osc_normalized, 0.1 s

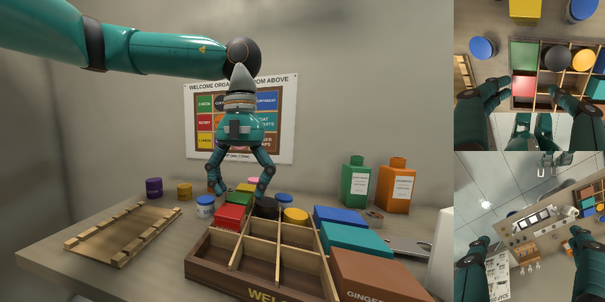R 475 -305 427, 0 1 -100, 0 100 1, 126, tips 0 -75 146, 12 74 147, -12 74 147. L 410 224 103, -1 0 -100, 35 -94 0, 59, tips 0 39 145, 12 -37 146, -12 -38 146. Base. Head 40 8. Camera 178 60 220, 76 64 -14, 64 -77 0

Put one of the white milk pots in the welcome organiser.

[0.000, 0.000, 0.000, 0.000, 0.000, 0.000, -1.00, 0.000, 0.000, 0.000, 0.000, 0.000, 0.000, 0.000, 0.000, 0.000, 0.139, -0.034, 0.003, -0.001, -0.003, 0.011, 0.06, 0.000, 0.000, 0.000, 0.000, 0.000, 0.000, 0.000, 0.000, 0.000, 0.000, 0.000, 0.000, 0.000, 0.000]
